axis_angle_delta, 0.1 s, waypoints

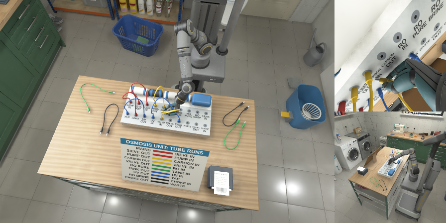R 510 -178 72, 19 -88 -43, 59 45 -67, 2, tips 13 28 105, 13 48 106, 5 38 53. Base. Camera 1069 -107 1191, -45 -5 -89, -14 99 2

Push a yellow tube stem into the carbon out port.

position: -0.8 1.3 1.0; rotation: 0.13 -0.52 -0.84 13.3; gripper: 0.0; thumb: 0.3 2.5 -1.1; index: 0.5 -2.5 -1.3; middle: 0.0 0.0 0.0
base: 0.0 0.1 0.0
